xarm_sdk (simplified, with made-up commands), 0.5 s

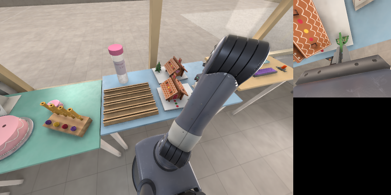R 381 -338 154, 1 0 -100, -4 -100 0, 7. Base. Head -14 53. Camera 12 135 668, 58 -14 -80, -24 -97 0
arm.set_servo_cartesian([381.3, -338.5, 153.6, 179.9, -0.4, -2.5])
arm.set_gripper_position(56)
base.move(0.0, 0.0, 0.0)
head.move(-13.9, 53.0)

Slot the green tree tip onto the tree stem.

arm.set_servo_cartesian([381.5, -338.7, 138.3, 179.9, -0.3, -2.5])
arm.set_gripper_position(38)
base.move(0.0, 0.1, 0.0)
